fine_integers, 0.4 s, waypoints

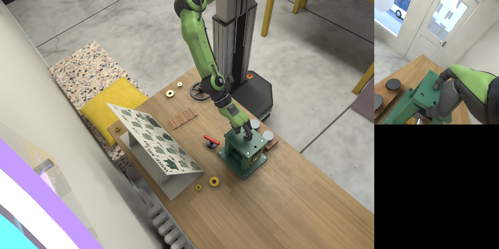R 505 -585 200, 20 -2 -98, 98 1 20, 56, tips 16 9 125, 23 67 123, 7 93 126, -10 43 56. Base. Camera 795 -960 1071, -45 24 -86, 63 77 -11
50506,-58468,20049,21023,21120,1891,5572,1570,920,12460,2253,6652,12334,678,9333,12618,-989,4350,5597,0,0,0

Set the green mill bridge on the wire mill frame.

50708,-58502,19412,20978,21080,1899,4024,1603,4937,11557,2236,6618,12346,625,6150,11744,-986,4279,5671,7,0,-1
